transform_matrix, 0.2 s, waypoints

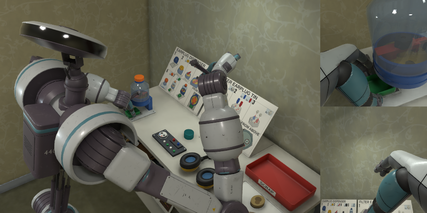R 641 -70 561, 40 74 -55, 89 -15 43, 119, tips 21 -14 152, 30 130 154, 6 130 155. L 557 502 35, 39 -2 -92, -6 -100 -1, 50, tips 21 -22 153, 33 -92 155, 8 -92 154. Camera -253 -874 1193, 49 65 -58, 80 -60 0
right matrix: -0.234 0.888 0.395 0.641 0.658 -0.154 0.737 -0.070 0.715 0.433 -0.549 0.561; gripper: 0.119; thumb: 0.021 -0.014 0.152; index: 0.030 0.130 0.154; middle: 0.006 0.130 0.155
left matrix: 0.918 -0.061 0.391 0.557 -0.058 -0.998 -0.019 0.502 0.391 -0.005 -0.920 0.035; gripper: 0.050; thumb: 0.021 -0.022 0.153; index: 0.033 -0.092 0.155; middle: 0.008 -0.092 0.154

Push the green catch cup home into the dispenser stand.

right matrix: -0.235 0.888 0.395 0.641 0.658 -0.154 0.737 -0.070 0.715 0.433 -0.548 0.561
left matrix: 0.916 -0.062 0.396 0.565 -0.059 -0.998 -0.019 0.501 0.396 -0.006 -0.918 0.035; gripper: 0.035; thumb: 0.023 -0.039 0.151; index: 0.033 -0.083 0.154; middle: 0.009 -0.085 0.152
